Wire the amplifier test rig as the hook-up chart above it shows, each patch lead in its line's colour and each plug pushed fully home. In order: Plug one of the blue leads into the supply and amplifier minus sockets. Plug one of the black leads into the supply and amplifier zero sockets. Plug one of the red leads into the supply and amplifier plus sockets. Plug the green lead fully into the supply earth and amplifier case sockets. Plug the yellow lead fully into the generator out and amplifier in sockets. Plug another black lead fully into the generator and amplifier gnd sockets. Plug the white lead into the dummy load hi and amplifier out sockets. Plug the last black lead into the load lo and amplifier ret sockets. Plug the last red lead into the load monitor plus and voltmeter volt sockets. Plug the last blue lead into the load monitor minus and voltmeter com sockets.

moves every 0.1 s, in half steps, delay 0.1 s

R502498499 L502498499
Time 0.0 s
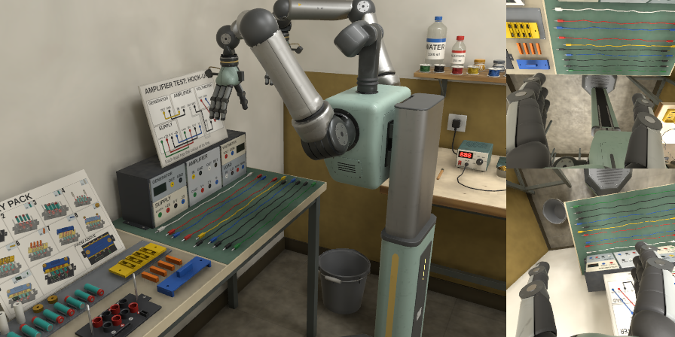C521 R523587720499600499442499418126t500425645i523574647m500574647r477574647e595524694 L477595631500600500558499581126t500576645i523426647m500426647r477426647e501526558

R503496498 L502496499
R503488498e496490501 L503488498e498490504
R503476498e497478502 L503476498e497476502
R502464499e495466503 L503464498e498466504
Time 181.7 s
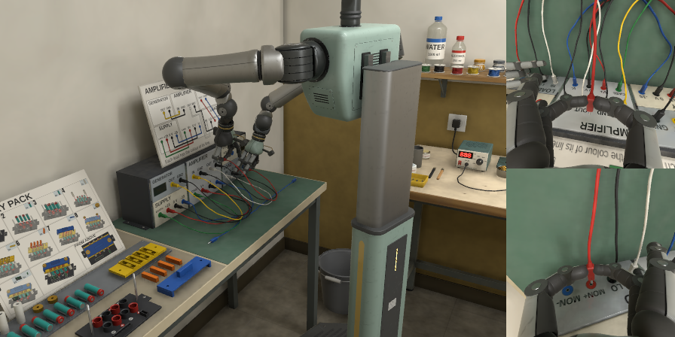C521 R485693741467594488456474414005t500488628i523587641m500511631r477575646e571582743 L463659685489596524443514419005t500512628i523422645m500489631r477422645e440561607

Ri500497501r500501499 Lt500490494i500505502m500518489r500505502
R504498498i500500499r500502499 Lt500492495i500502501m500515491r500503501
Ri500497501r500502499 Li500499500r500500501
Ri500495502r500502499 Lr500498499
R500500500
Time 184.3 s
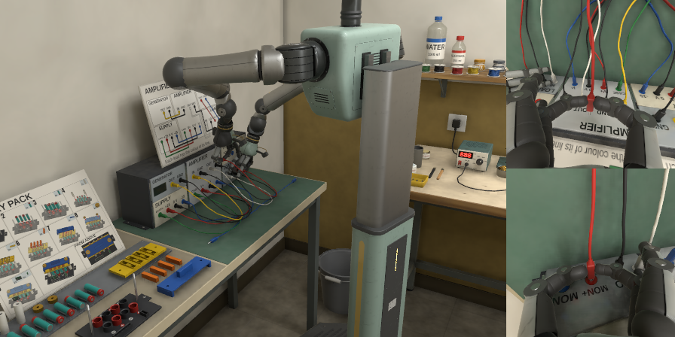C521 R479695744467594489456474414009t500486628i523578645m500513631r477577645e564585737 L462660685488596524443514419005t500512628i523423645m500489631r477422645e440561607

R507496498
R508496497500502500500t500499500
R515496489500510500500
R520494483500514500500t500501500
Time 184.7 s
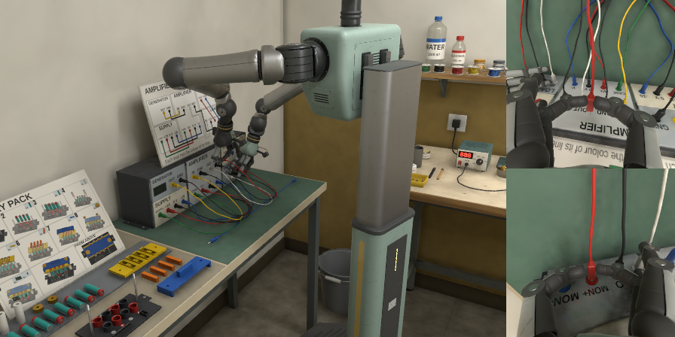C521 R481695743466594491452474416012t500484628i523578645m500514631r477577645e566584739 L462659685488596525443514419005t500512628i523423645m500489631r477422645e440561607

R521494481i500506497m500501500r500506497e515494513
R517496486t500502501i500525484m500498500r500525484
R511498491t500504501m500495500
Rt500504501
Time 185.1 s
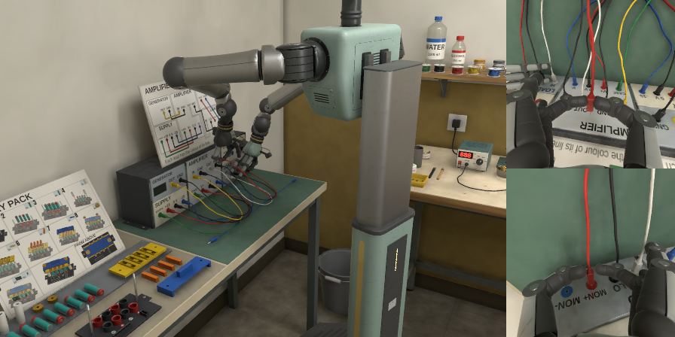C521 R483695740466594491451474417007t500486629i523599633m500512631r477598632e570583741 L463659685488596525443514419005t500512628i523423645m500489631r477422645e440561607

Rt500504500m500495500
R502498501t500504500m500495500
R499498502t500504500m500495500
R496498502t500504500m500495500
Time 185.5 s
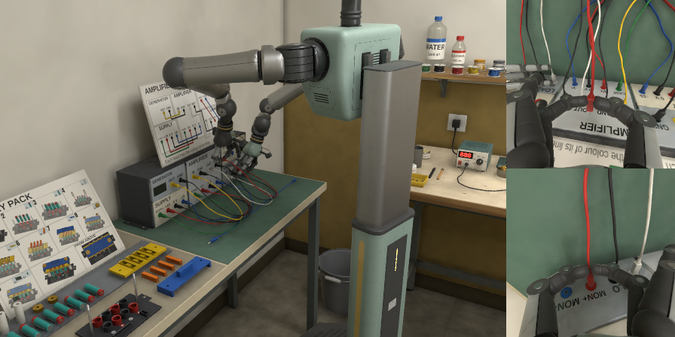C521 R483695741466594491450474417000t500490629i523602630m500506631r477602629e569583741 L463659685488596525443514419005t500512628i523423645m500489631r477422645e440561607

R493496502t500504500m500495500
R489494506t500505499m500494499
R484492510t500501499m500497498
R480492511t500504497i500499501m500492495r500498502
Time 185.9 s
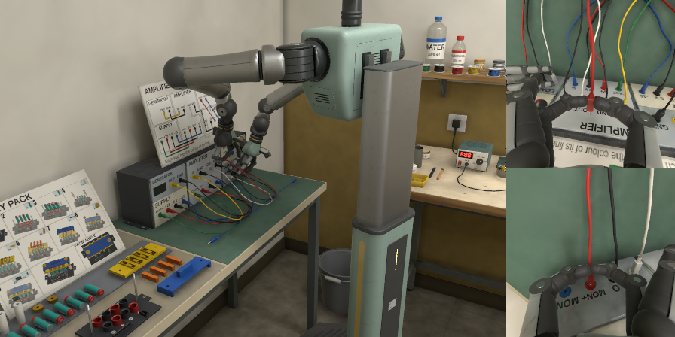C521 R482694741467594491451474417000t500491630i523602629m500506633r477602629e567583740 L463659685488596525443514419005t500512628i523423645m500489631r477422645e440561607

R477490514t500507495i500495504m500488492r500495504
R476490516t500508495i500493506m500486491r500494505
Rr500494505
Ri500494505r500494505
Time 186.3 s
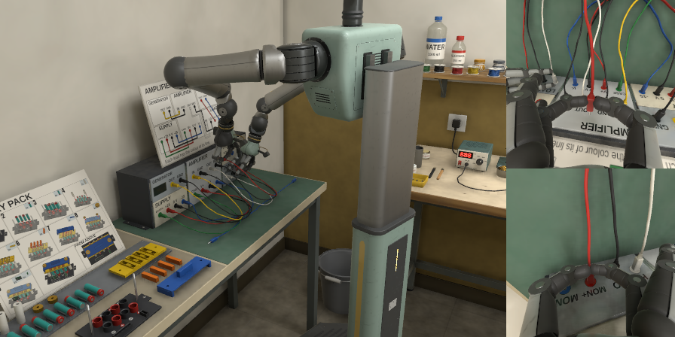C521 R481694742467594491450474417000t500491629i523597634m500506632r477597634e566584738 L463659685488596525443514419005t500512628i523423645m500489631r477422645e440561607

R481490510i500494505r500493505
Ri500494505r500493504
R486488507500504503500m500487492r500495503 L500500503
R500480497502510501500t500503497i500502498m500494494r500502499 L505500515
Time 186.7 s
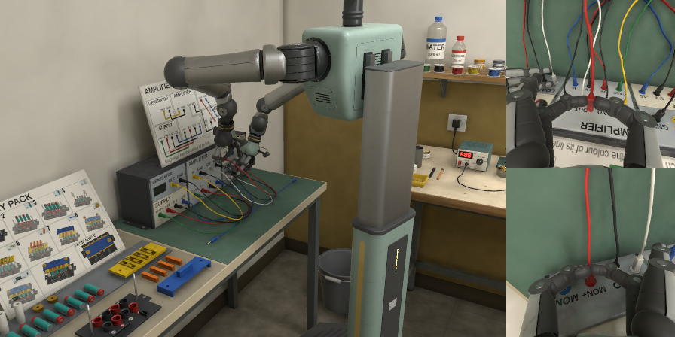C521 R481694742467594491449474418000t500491629i523590639m500506632r477589639e566584738 L463659685488596525443514419005t500512628i523423645m500489631r477422645e440561607

R522470484503522500500t500496499i500505496m500504498r500510493 L512500526
R549462471503540497500t500493499i500513490m500509498r500513490 L521500540
R574462464501556493500i500513490m500511501e556486536 L530498548
R585466463502564494500e549494526 L536496556502500501500
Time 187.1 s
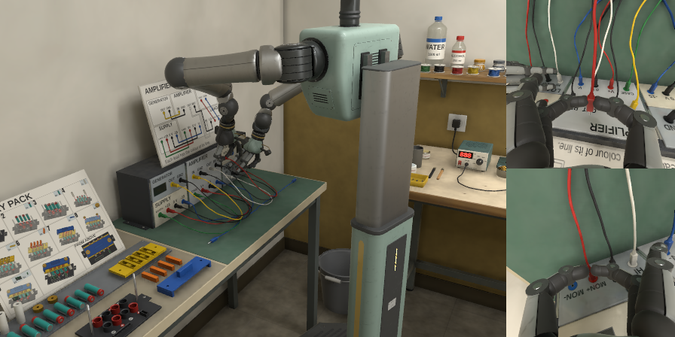C521 R489688737469595502428477435008t500486629i523597634m500512630r477600631e577580746 L466660694489596524443514419005t500512628i523423645m500489631r477422645e442562616

R589474468504564493500i500504496e539504516 L537496561
R590484472502566491500i500502498e532512509 L533500566
R588490478502566491500e523514504 L530502566
R588498481502564491500e516516500 L531502564
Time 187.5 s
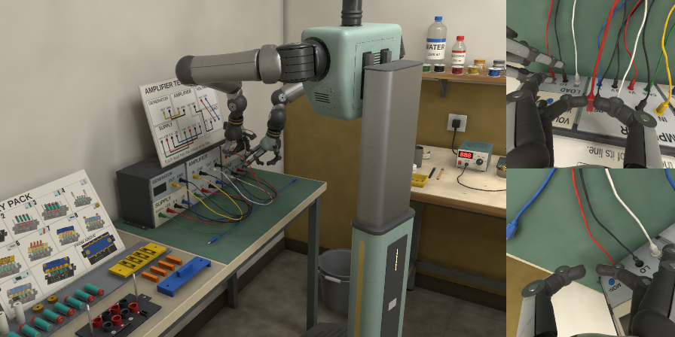C521 R509684732478596517404482477013t500484628i523602630m500515630r477602629e585582749 L473660708488596525443514419005t500512628i523423645m500489631r477422645e448563631

R591504484502566491500 L528506562
R591516486502566491500 L515518553
R582528491502564491500e495518490 L500528540
R564544500502560491500e482514487 L490532523
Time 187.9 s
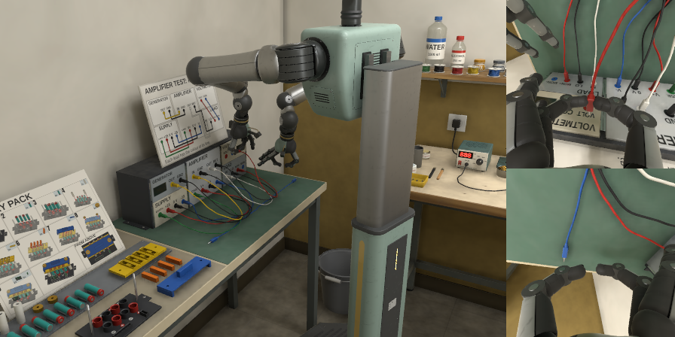C521 R530689730496597525405489530014t500484629i523602630m500515630r477602629e588587749 L476665721488596524443514419005t500512628i523423645m500489631r477422645e454566641

R539548507501548493500e483520486 L485532511
R522544506501528496500 L486526507
R510532506 L490516505
R505516504
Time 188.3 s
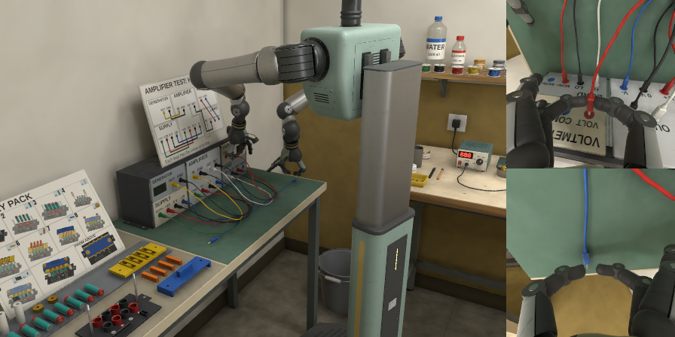C521 R534697732504597526412491546014t500484629i523602630m500515630r477602629e586591746 L473670722488596525443514419005t500512628i523423645m500489631r477422645e456569643

R503504500500500500500 L501500498502500501500
R503498497 L501498496
hold
hold
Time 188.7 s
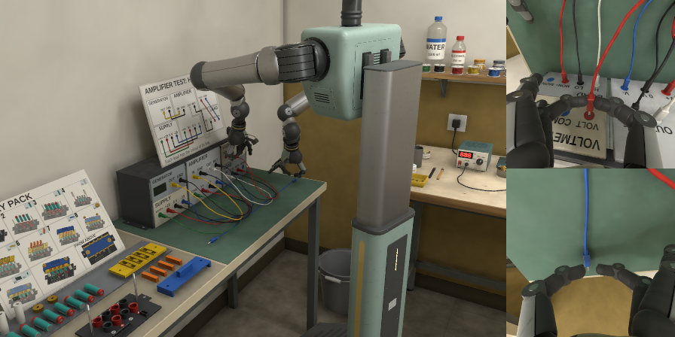C521 R535698732504597526412491546014t500484629i523602630m500515630r477602629e587591746 L473670722488596525443514419005t500512628i523423645m500489631r477422645e455570642

hold
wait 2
L497498503500498500500
L495502506
L495504506
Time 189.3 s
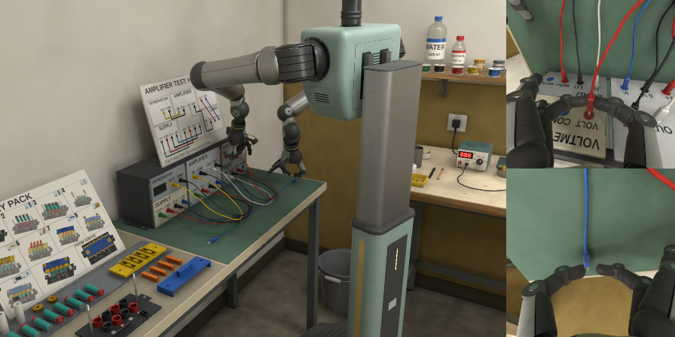C521 R535698732504597526412491546014t500484629i523602630m500515630r477602629e587591746 L472670723488596525444514418005t500512628i523423645m500489631r477422645e456570643

L493504505
L493504505
L493504505
L492500503
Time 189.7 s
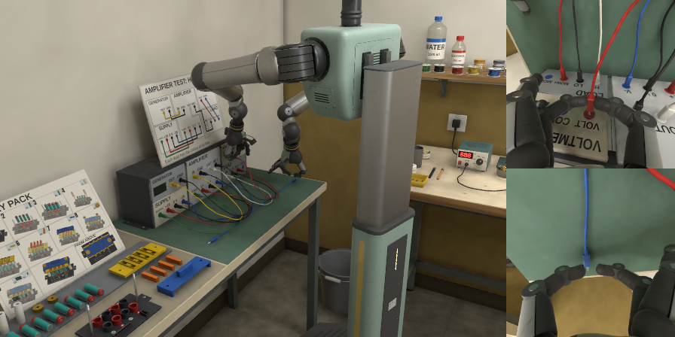C521 R535698732504597526412491546014t500484629i523602630m500515630r477602629e587591746 L471672725488596525444514419005t500512628i523423645m500489631r477422645e457571644

L492496503
L492496503
L492496503
Lt500490494m500518488
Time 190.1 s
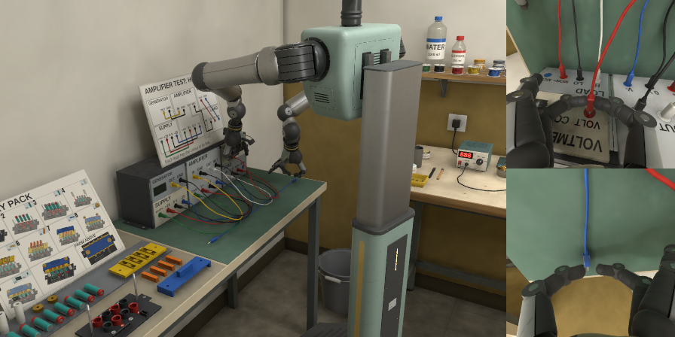C521 R535697732504597526412491546014t500484629i523602630m500515630r477602629e587591746 L469671726488596525444514419005t500512628i523423645m500489631r477422645e457570644

L496498502t500488493m500520486
Lt500487491m500523483
Lt500485490m500525481
Lm500524482
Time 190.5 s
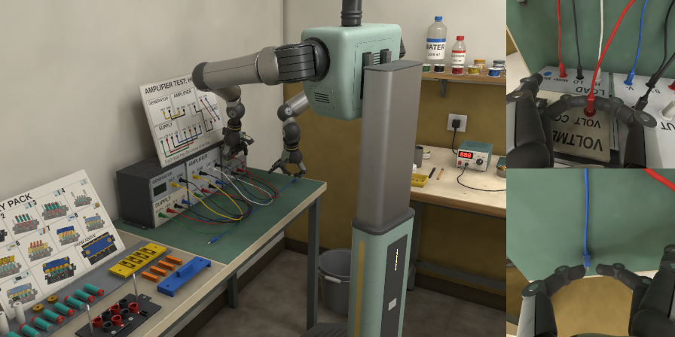C521 R535697732504597526412491546014t500484629i523602630m500515630r477602629e587591746 L469671726488596525444514419005t500512628i523423645m500489631r477422645e457571644

Lt500494497m500511494
L497498500t500501500m500501500
Lm500499500
Lt500501500
L498498499t500501500m500499500
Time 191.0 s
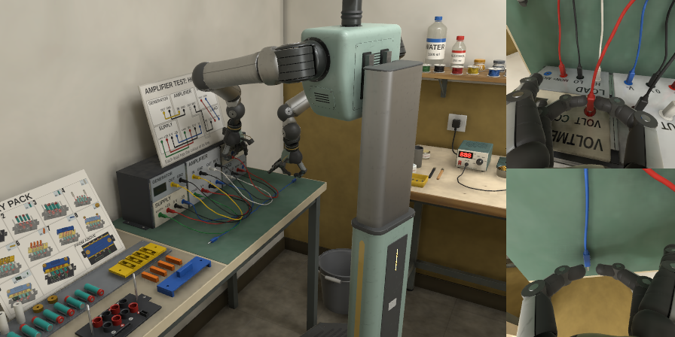C521 R535698732504597526412491546014t500484629i523602630m500515630r477602629e587591746 L469671726488596525444514419008t500514628i523423645m500488631r477422645e457571644

L500498497t500502500m500498500
L501498496500498500500t500503500
L504498495m500499499
L508496494500494500500t500501500
L515494492500488500500t500499500
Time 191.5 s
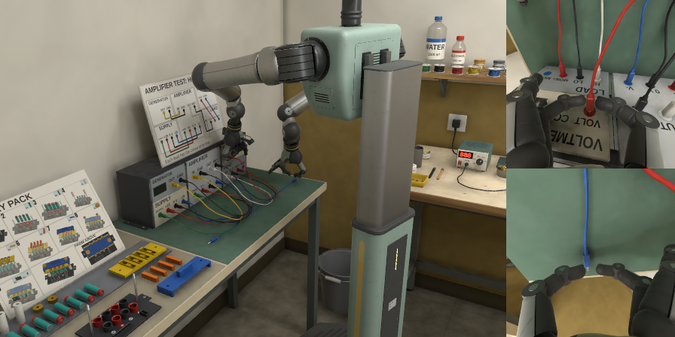C521 R535698732504597526412491546014t500484629i523602630m500515630r477602629e587591746 L469671726488596525444514418012t500516628i523423645m500486631r477422645e457571644

L520496489500490500500t500499500i500498499r500498499e505498507
L522498487t500499501i500475484m500501500r500477485
L515498492t500496501m500505500r500476484
L510498495t500495501r500480486
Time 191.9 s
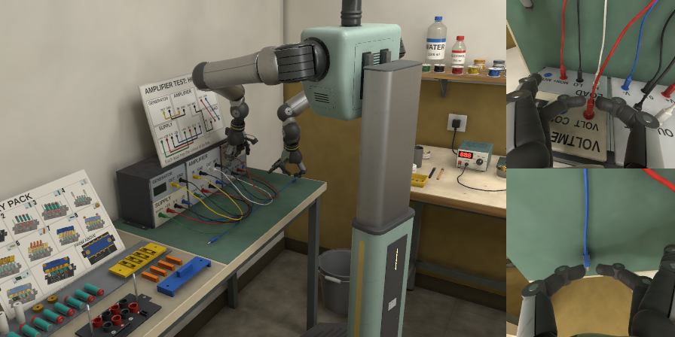C521 R535698732504597526412491546014t500484629i523602630m500515630r477602629e587591746 L473671724486596524449514415011t500515629i523411639m500486631r477411640e457570644

L503498497m500505500
Lt500496500m500505500
L497498500t500496500m500505500
L496498502t500496500m500505500
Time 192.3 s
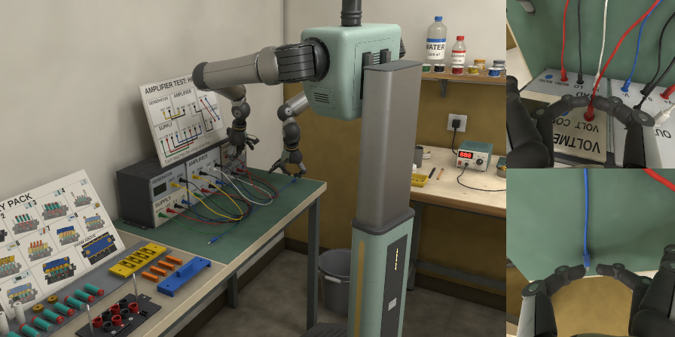C521 R535698732504597526412491546014t500484629i523602630m500515630r477602629e587591746 L473671724486596524449514415001t500511629i523398629m500492631r477397629e457570644

L495498503t500496500m500505500
L490496505t500495499m500506499
L485494508t500497499m500506499
L482494511t500496497i500501501m500506496r500501501
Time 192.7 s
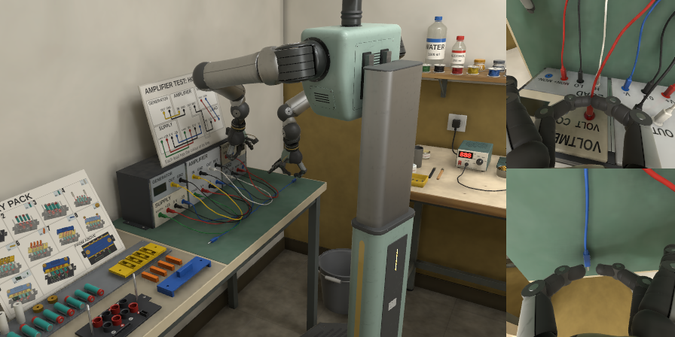C521 R535697732504597526412491546014t500484629i523602630m500515630r477602629e587591746 L472671725487596524449514415000t500509631i523398629m500495632r477397629e457570645

L480494511t500493495i500504504m500510493r500504503
L480494511t500491493i500506505m500514490r500507506
L481494510t500491494i500506505
Li500506505r500506505
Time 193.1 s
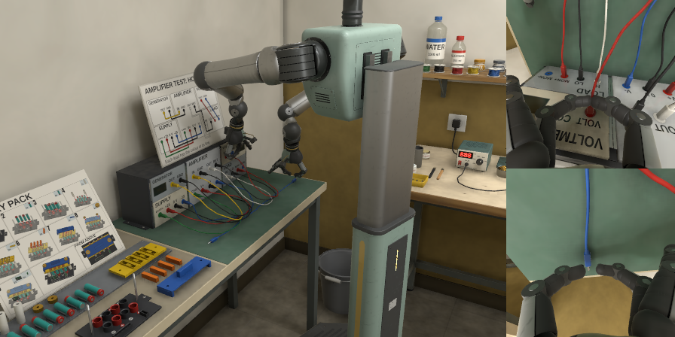C521 R535697732504597526412491546014t500484629i523602630m500515630r477602629e587591746 L471670725487596523448514415000t500509630i523402633m500495632r477402633e458570645

Li500506505m500513491r500506505
L482494511i500507505r500507505
hold
L490486499t500494495i500501501m500509493r500500499
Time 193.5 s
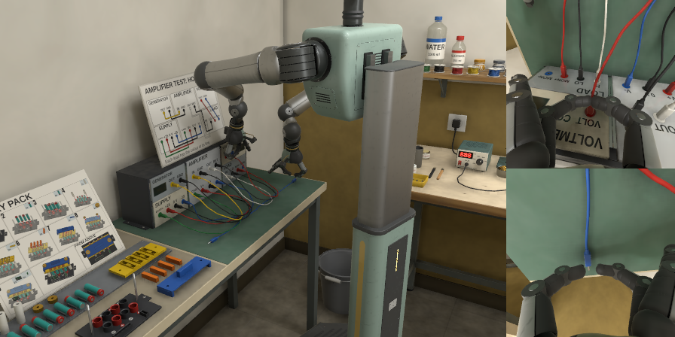C521 R535697732504597526412491546014t500484629i523602630m500515630r477602629e586591746 L471670725487596523448514415000t500509630i523410639m500495632r477411640e458570645

L502476483t500501497i500493495m500500496r500492494
L509470450500486500500t500506498i500488491m500492498r500484488
L517470414498474499500t500509501i500490491m500489501e470482461
L515474388500464500500t500507501i500493494m500491501
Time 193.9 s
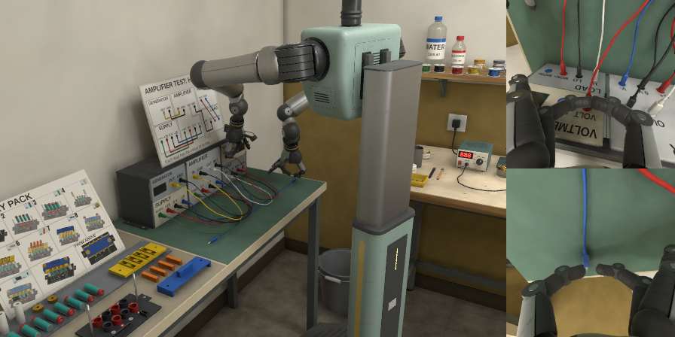C521 R534698733504597525412491546014t500484629i523602630m500515630r477602629e586591746 L471666719485596523455514412001t500511628i523402634m500492629r477405636e453567639

L507480376499460502500r500496496
L497492373497458500500r500497497
L490502375497458497500r500497497e473486442
L485512373496456499500e473478445
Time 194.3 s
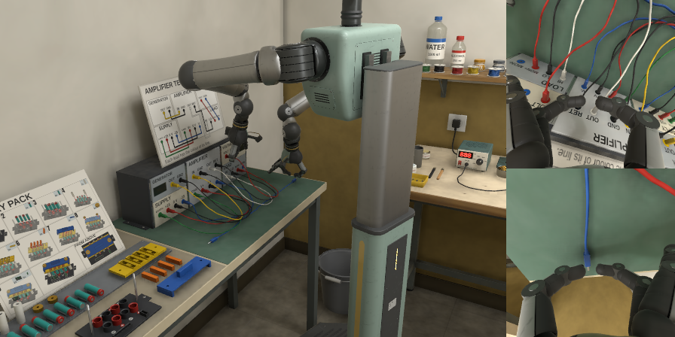C521 R535697732504597526412491546014t500484629i523602630m500515630r477602629e587591746 L472663692479596517483513402013t500516629i523398630m500485630r477401632e446566625

L483514376497456500500e478474449
L481516375497456500500e480486440
L483516374497458500500e482500429
L483516374497458500500r500496496
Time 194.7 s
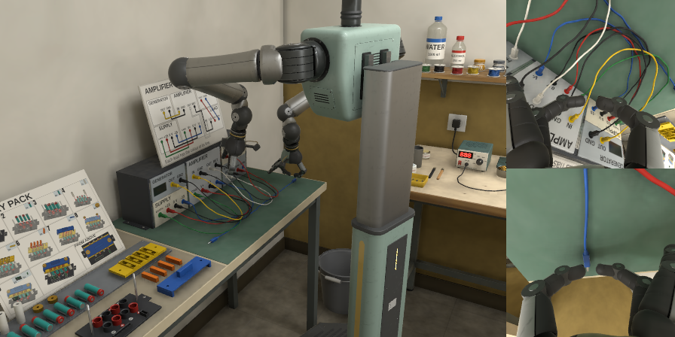C521 R535698732504597526412491546014t500484629i523602630m500515630r477602629e587591746 L468667661475597507520512403014t500517629i523398630m500485630r477400632e441563610

L483516374497456500500
L483516376497458500500
L481518375497458500500
L483524376498456499500
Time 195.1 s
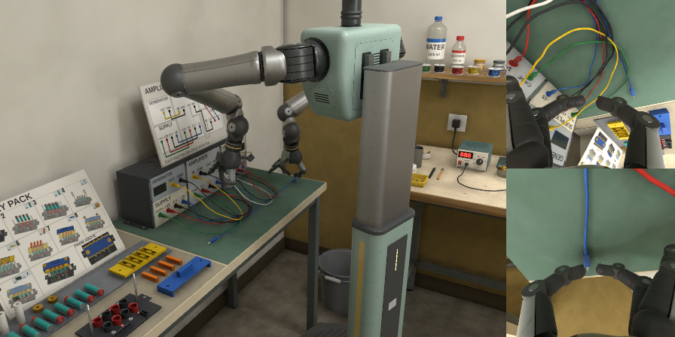C521 R535697732504597526412491546014t500484629i523602630m500515630r477602629e587591746 L464671633475597497550511414014t500517629i523398630m500485630r477400632e440565588

L482534381497458500500
L483552401497460500500
L484570420497462500500e519528442
L488576447497470500500e514534472
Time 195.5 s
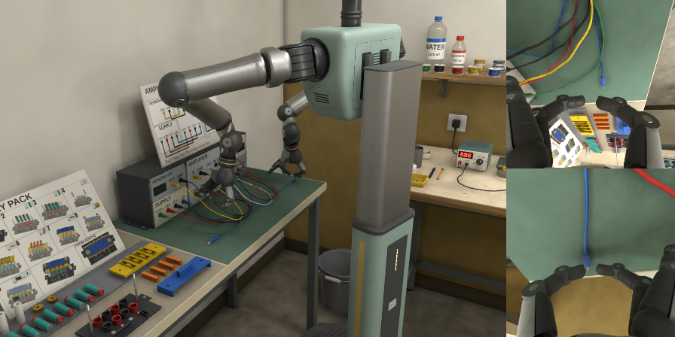C521 R535697732504597526412491546014t500484629i523602630m500515630r477602629e587591746 L460681613477597489572509431014t500517629i523398630m500485630r477400632e444569569

L491570468500480500500e510530495
L495556485502490501500
L496540489
L500520494500500500500
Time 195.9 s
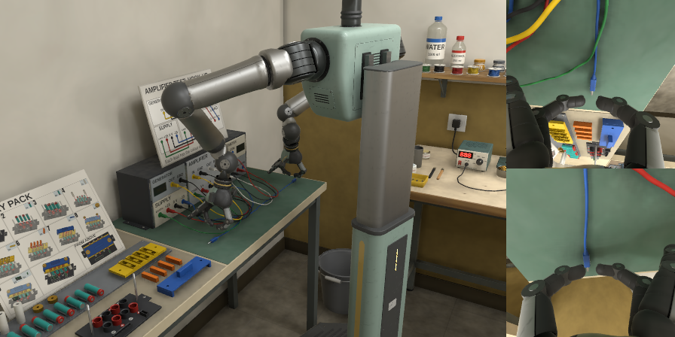C521 R535698732504597526412491546014t500484629i523602630m500515630r477602629e587591746 L458695606479597486580509441014t500517629i523398630m500485630r477400632e445574569

L501506498
hold
hold
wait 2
L504498501
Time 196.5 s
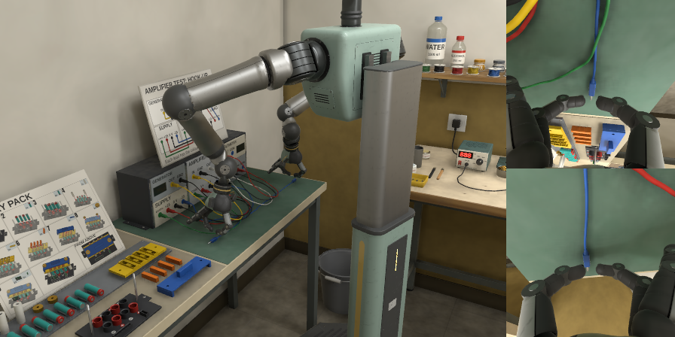C521 R535697732504597526412491546014t500484629i523602630m500515630r477602629e587591746 L458697606479597486580509441014t500517629i523398630m500485630r477400632e445574569

hold
L504498501
hold
hold
R506510500500502500500 L504508501
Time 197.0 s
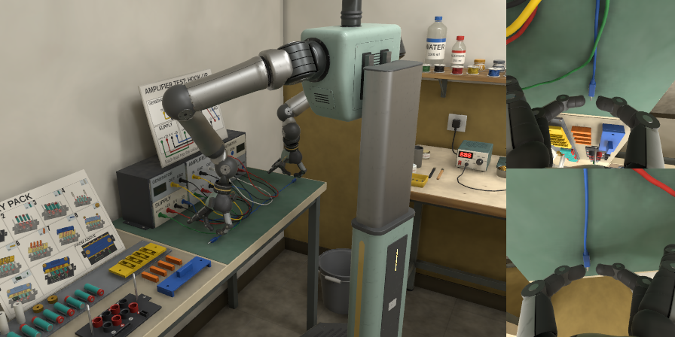C521 R535697732504597526412491546014t500484629i523602630m500515630r477602629e587591746 L458697606479597486580509441014t500517629i523398630m500485630r477400632e445575569

R507520501500504500500 L503520503500498500500
R507526501 L503528503
R504528501499502502500 L502530501
R504524498 L503524500
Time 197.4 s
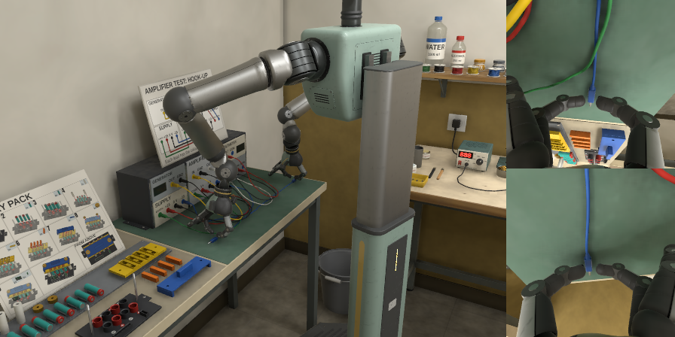C521 R535702732505597526413491548014t500484629i523602630m500515630r477602629e587594745 L458702607479597485581508441014t500517629i523398630m500485630r477400632e445578572

R503514497 L503512500
R501506498 L503504500
Rt500499501 L503502500
hold
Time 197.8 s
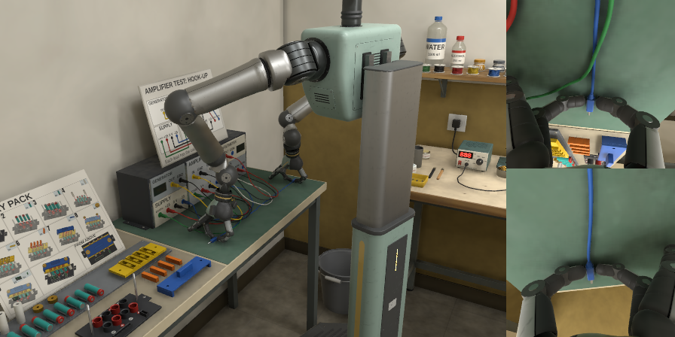C521 R536705732505597525413491548013t500484627i523602630m500515630r477602629e587595744 L458704607479597485581509441013t500516628i523398630m500485630r477400632e446579573

Rt500500502m500499500 Lt500500501m500502500r500497497
Rt500503502m500495500 Lt500497501m500505500
hold
Rt500503501m500495500 Lt500497501m500505500r500497497
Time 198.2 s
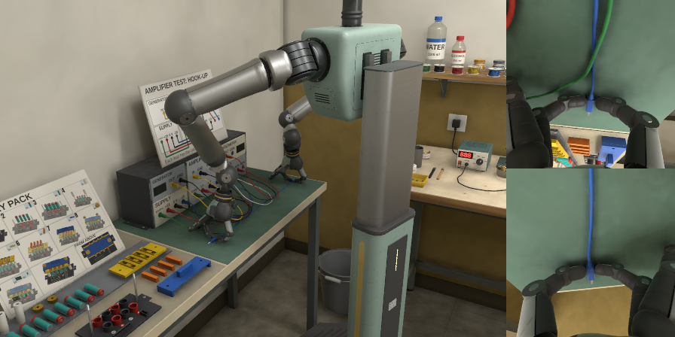C521 R536705732505597525413492548008t500486628i523602630m500512631r477602629e587595744 L459705607479597485581508441008t500514628i523398630m500488631r477401632e446579573

Rt500499501m500499499 Lt500501501m500501500
Rt500500499i500498501m500496498r500498502 Lt500500499i500501501m500504498r500498498
Rt500502499i500494505m500493496r500496504 Lt500498499i500504504m500507496r500501501
Rt500503499i500494505m500493496r500494505 Lt500497498i500508506m500508495r500505504
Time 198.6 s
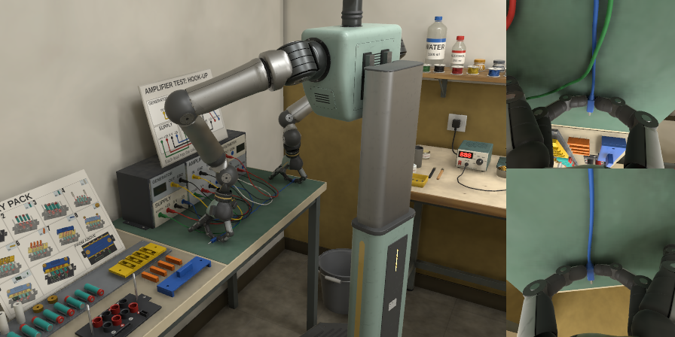C521 R536705732505597525413492548007t500486627i523600631m500511630r477601630e587595744 L458705607479597485581508441007t500514627i523399631m500489630r477402633e446579573

Rt500504499i500494505m500493496r500494505 Lt500495499i500508506r500506505
Ri500494505r500494505 Li500506505r500506505
Ri500494505r500494505 Lt500496499i500507505r500505504
Ri500493505r500493505 Lm500507497r500504503
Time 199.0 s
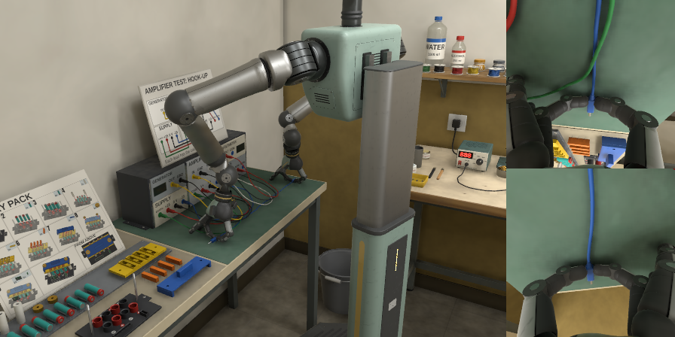C521 R535705732504597525413491548007t500486627i523597634m500510630r477595636e587595744 L458705607479597486581509441006t500514628i523404635m500490630r477408638e446579573

Rr500493505
R504500498t500506498m500490495r500497502 L504496498t500494498i500507505m500510495
R507486498t500511494i500493505m500482488 L508478497t500489494m500518488r500499499
R510468495t500517490m500474480 L512454495t500483489m500526479
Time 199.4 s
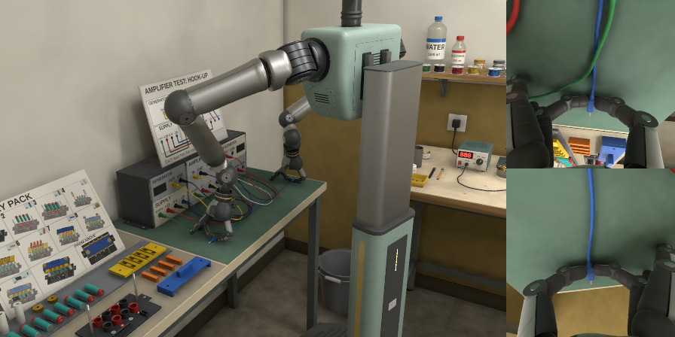C521 R536704732504597525413491548006t500487627i523593637m500510630r477589640e588595745 L459703607479597486581509441005t500513628i523409638m500490630r477410640e446578572

R512446492500496500500t500516490i500493504m500475481r500499501e505472515 L521426491500504500500t500484490i500505503m500525481r500500499e497464476
R516432488500486500500t500513493i500494504m500479486r500497502e513464522 L533404492499512502500t500486492i500504503m500521485r500501500
R522426484499468502500t500509495i500493504m500484490r500496503e529458528 L547398504497528500500t500490495i500505503m500517490r500501500
R522430484498454506500i500494503m500485491r500498501e542452531 L551404526496546499500t500489494m500519488r500498499
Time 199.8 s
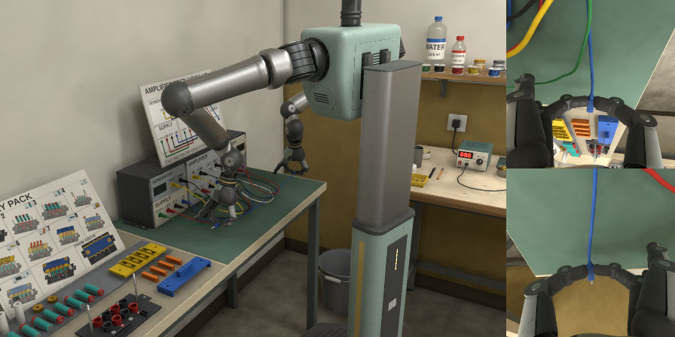C521 R538690729500597525408490537006t500487628i523585642m500511630r477587641e592588749 L465684606478597488574509433005t500513628i523414642m500490630r477416643e445570566

R504436493498446506500t500510494i500498501m500482489r500501499 L544422565496554499500t500487492i500500499m500521485
R478450504498446506500t500512493i500498501m500479486 L534444601496554499500t500485491i500499499m500524483r500495497
R452476519498446506500t500514491i500498501m500477483 L525458620494554500500t500484489i500501500m500526480e476484662
R434498530498444506500t500516490i500498501m500475481 L522462625494556500500t500482487i500504502m500528477e485452673
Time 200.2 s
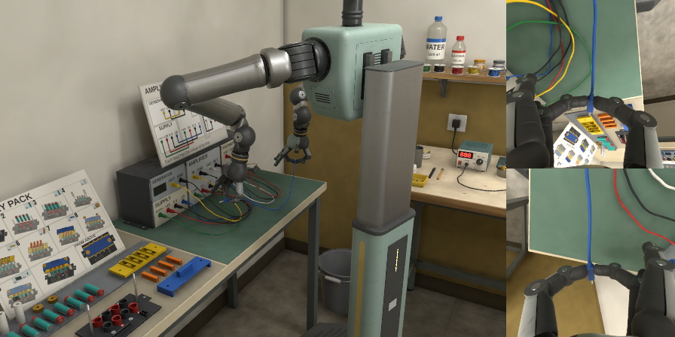C521 R534680730486597521401486498005t500487628i523581644m500510630r477584643e598579754 L473671625475597495541506409005t500512628i523416642m500490631r477413641e441569589

R431510533498444506500t500517488i500499500m500472478 L520462621494556500500r500499499e501436654
R431510533496444507500i500499500 L523462620496556499500i500504502e514444624
R433512532496444507500 L524462619497554500500e518454601
R434514530498446509500i500498501 L524462616497552500500e527450587
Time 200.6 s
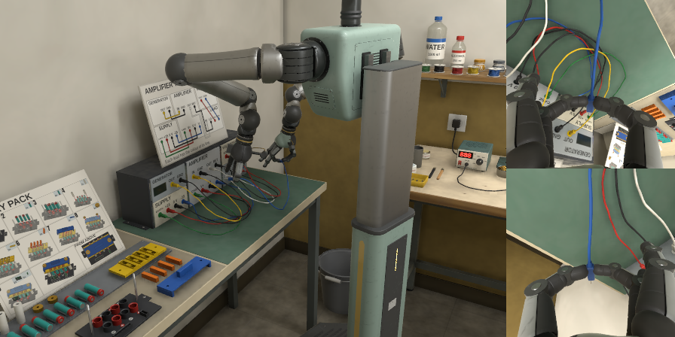C521 R518683737475596510411481458005t500488628i523580644m500511630r477584643e597577755 L476663652474596502500502400005t500512628i523420644m500490631r477415643e443556618

R433516532498446509500 L520464618497554497500e526450573
R431520533498444506500 L515466619497554497500
R433522534498446506500 L502474616497552500500
R440526533499450507500 L488488606497548500500
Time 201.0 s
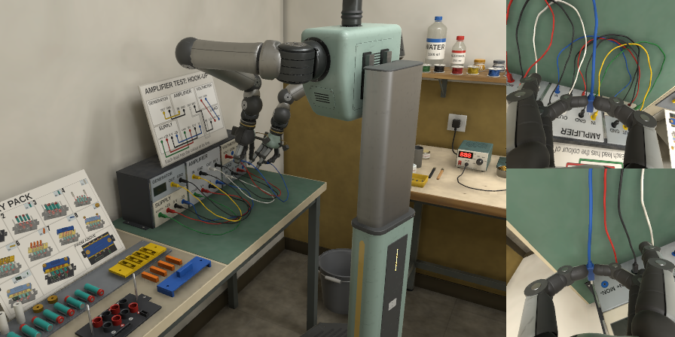C521 R501688745468595495440476424005t500488628i523578645m500511630r477584643e588578752 L478656681477597510457499410005t500512628i523420645m500490631r477416643e448548632

R448524529499458507500 L469504584498538499500
R459520523499470504500 L459516560500526500500
R468514515t500514490i500499500m500476482 L461520535500514500500
R478512510502496501500t500511493i500497501m500481487r500502498 L470516519
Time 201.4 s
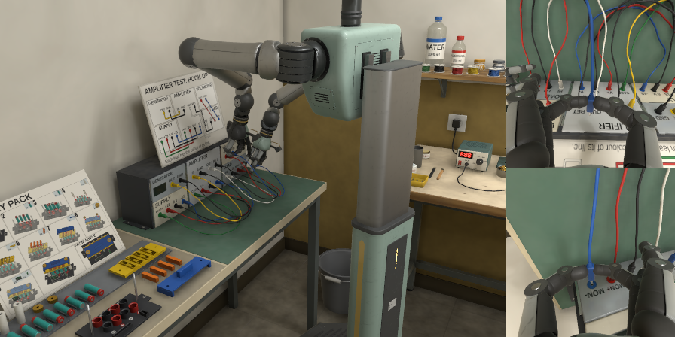C521 R492692750467594488456474414005t500488628i523578645m500511630r477584643e577580747 L471658693480597512442498418005t500512628i523421645m500490631r477416643e449550634

R490506505t500508496i500497501m500486492 L483508507
Rr500504498
Ri500500499
hold
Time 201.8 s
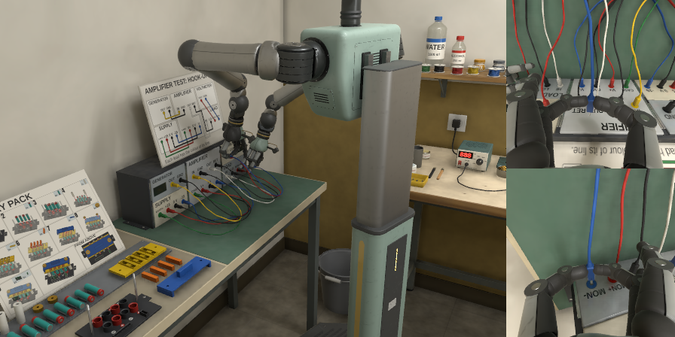C521 R491693751467594489456474414005t500487628i523575646m500510631r477583644e576581745 L469660695480597513442499418005t500512628i523421645m500490631r477416643e449551634

Rt500508495i500502499r500505497
hold
L500500497
hold
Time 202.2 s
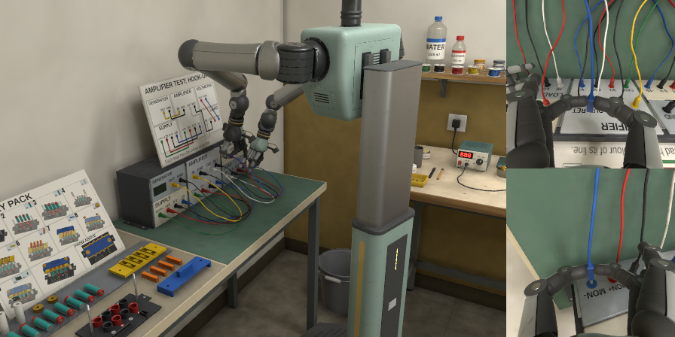C521 R491693751467594489456474414006t500487628i523577645m500510631r477588641e576581745 L469660694480597513442499418005t500512628i523421645m500490631r477416643e449551634

hold
L503498497
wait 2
R497502500500502500500
R490506502500504500500
